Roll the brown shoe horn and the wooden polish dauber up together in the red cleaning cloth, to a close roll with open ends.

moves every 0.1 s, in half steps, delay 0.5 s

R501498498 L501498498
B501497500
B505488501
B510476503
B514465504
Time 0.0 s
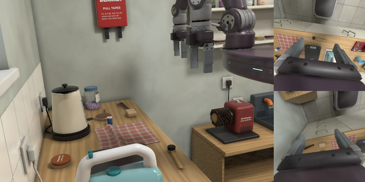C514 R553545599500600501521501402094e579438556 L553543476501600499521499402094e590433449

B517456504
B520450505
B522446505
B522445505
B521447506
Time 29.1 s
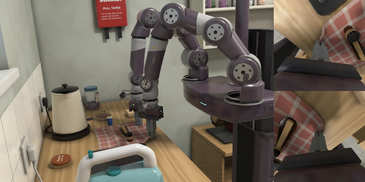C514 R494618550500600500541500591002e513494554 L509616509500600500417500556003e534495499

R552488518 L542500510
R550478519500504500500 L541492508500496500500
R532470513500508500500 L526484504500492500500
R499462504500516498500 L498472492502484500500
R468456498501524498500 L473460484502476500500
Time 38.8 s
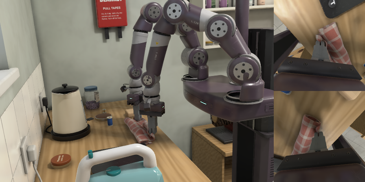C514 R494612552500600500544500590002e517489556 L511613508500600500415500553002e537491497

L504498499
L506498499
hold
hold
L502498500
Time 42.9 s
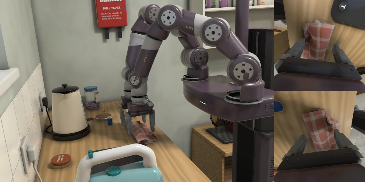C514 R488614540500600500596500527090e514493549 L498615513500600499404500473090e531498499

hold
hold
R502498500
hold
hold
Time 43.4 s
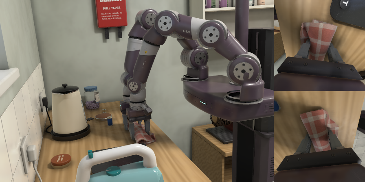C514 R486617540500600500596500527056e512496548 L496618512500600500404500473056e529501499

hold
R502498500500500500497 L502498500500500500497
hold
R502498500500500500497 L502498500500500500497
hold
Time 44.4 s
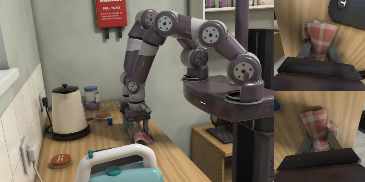C514 R486617540500600500596500527050e512496548 L495618512500600500404500473050e529501499

hold
R504498499500500500497 L502498500500500500497
hold
R502500500500500500497
hold
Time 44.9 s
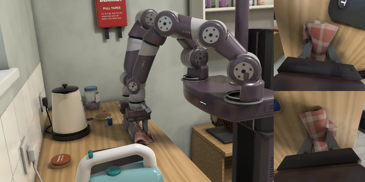C514 R486617540500600500596500527041e512496548 L495618512500600500404500473042e529501499

R502498500500500500497
hold
hold
hold
hold
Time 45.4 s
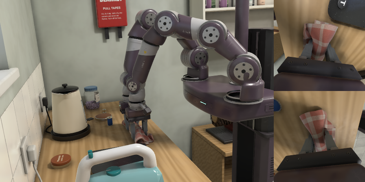C514 R486617540500600500596500527036e512496548 L495618512500600500404500473041e529501499

R501490498 L502490500
R498478499 L500478498
R487464497500500500497 L486464495
R474456494 L471454493
R456456490500500500497 L456456490
R448462488 L450462488
R465478490500500500497 L465476492
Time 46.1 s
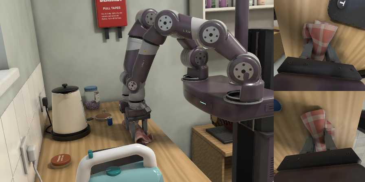C514 R485615540500600500596500527033e513494549 L495616512500600500404500473041e530499498

R489492497
R502496500500500502497
hold
R504498499500500500497
hold
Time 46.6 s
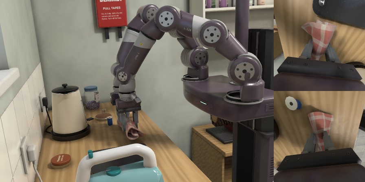C514 R475605538501600500596500527025e513491550 L484606510500600500404501473041e529497495

R502500500500500500497
hold
R504498499500500500497
hold
R502498500500498500497
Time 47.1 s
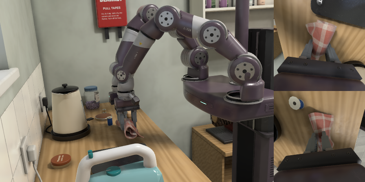C514 R475605538500600500596500527019e513491550 L485606510500600500404500473041e529497495

L501498498
R502498500500500502497
hold
R501498498500500500497
R502498500500500500500
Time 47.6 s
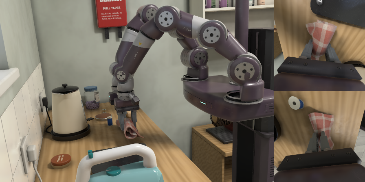C514 R475605538500600500596500527010e513491550 L485606510500600500404500473041e529497495

hold
hold
hold
R504498499500500500508
hold
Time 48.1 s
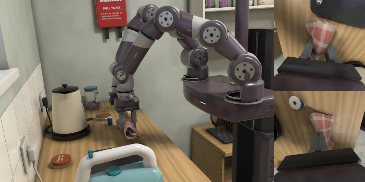C514 R475605538500600500596500528003e513491550 L484606510500600500404500473041e529497495

R513502503
R526508506500500500523
R526506506
R519500503500500500530
R508494500
R500490498502500500529
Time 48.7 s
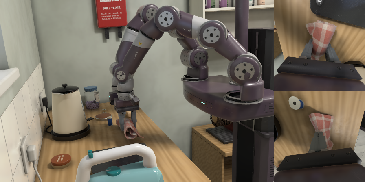C514 R475605538500600500596500527003e514491550 L484606510500600500404500473041e529497495

R493490498
R493492496
hold
R500498498
hold
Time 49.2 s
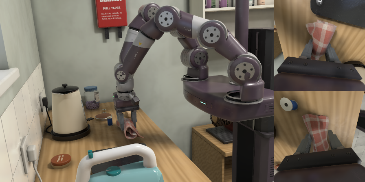C514 R480606539500600500596500527070e515489550 L484606510500600500404500473041e529497495

R502498500
hold
R502498500500500500497
R497506497
R492518494500500502497
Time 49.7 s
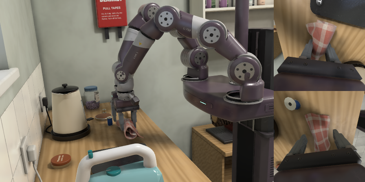C514 R478605538500600500596500527084e515490550 L484606510500600500404500473041e529497495

R494530493
R499538496500500500497
R502538500
R502532500498500500497
R500520500
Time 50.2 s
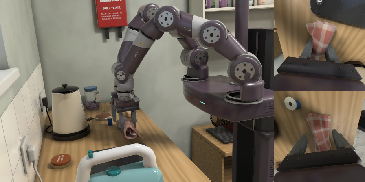C514 R477607538500600501596500527078e513491549 L484606510500600500404500473041e529497495

R502506500500500502497
hold
R504498499500500500497
R502498500
R502498500500500500497
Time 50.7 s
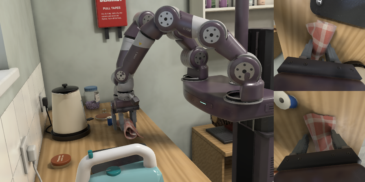C514 R476616537500600500596500527072e509498548 L484606510500600500404500473041e529497495

R502498500
R502498500500500500497
hold
R502498500500500500497
hold
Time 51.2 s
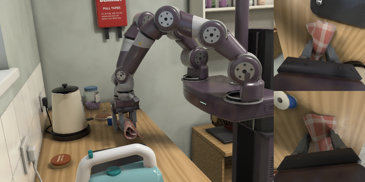C514 R476616537500600500596500528063e509498548 L484606510500600500404500473041e529497495

R501498498500500502497
R500498498
R500498498500500500497
hold
R502498500500500500497
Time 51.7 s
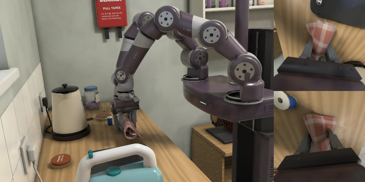C514 R476616537500600500596500528057e509498548 L484606510500600500404500473041e529497495

hold
R502498500500500500497
hold
R502498500500500500497
hold
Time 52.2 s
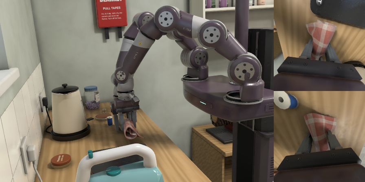C514 R476616537500600500596500528048e509498548 L484606510500600500404500473041e529497495

R502498500500500500497
hold
R502498500500500502497
hold
R502498500500500500497
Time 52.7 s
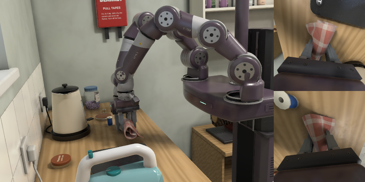C514 R476616537500600500596500528042e508498548 L484606510500600500404500473041e529497495

hold
R502498500500500500497
hold
R502498500500500500497
hold
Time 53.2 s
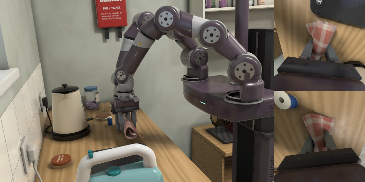C514 R476616537500600500596500528033e509498548 L484606510500600500404500473041e529497495

R502500500500500500497
hold
R504498499500500500497
L502498500500500500497
hold
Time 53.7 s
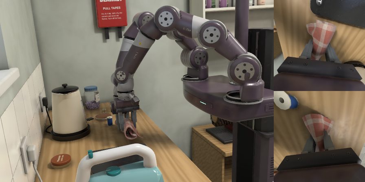C514 R476616537500600500596500527028e508498548 L484606510500600500404500473041e529497495

hold
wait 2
R501492498
R500484498
R500476498500500500497
R500470498 L502498500500500500497
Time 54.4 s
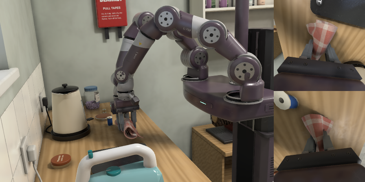C514 R476616537500600500596500527025e509498548 L484606510500600500404500473040e529497495

R500468498
R502470500500500500497 L502498500500500500497
R500480498
hold
R502498500
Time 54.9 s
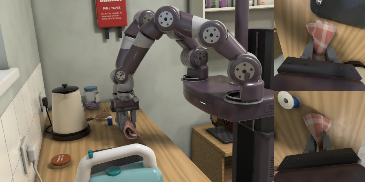C514 R475611537500600500596500527023e510495548 L484606510500600500404500473036e529497495

hold
L504498499
hold
hold
hold
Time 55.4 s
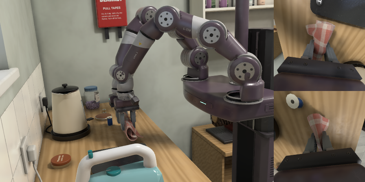C514 R475608537500600500596500527022e512493549 L484606510501600500404501473035e529497495

hold
R515514502 L517516502
R531530507 L531534507
R540530511 L538536511
R540524511500500502500 L538528511
R537518509 L538524511
R537514509 L537522509
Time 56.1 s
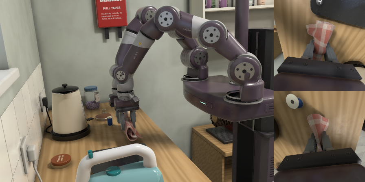C514 R476609537500600500596500527022e512493549 L486608510501600500404501473035e529497496

R533512508 L531518509
R527510508 L524514506
R515504502 L515506502
R506502500 L506502500500500500508
hold
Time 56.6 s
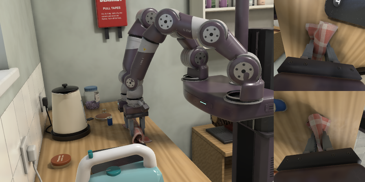C514 R486616540499600500596501527022e513494549 L495616513500600500404500473037e530499499

hold
hold
hold
hold
hold
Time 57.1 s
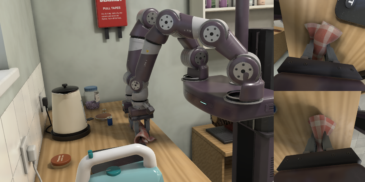C514 R489617541499600500596501527021e513495549 L499618514500600500404500473036e530500500

hold
hold
hold
hold
hold
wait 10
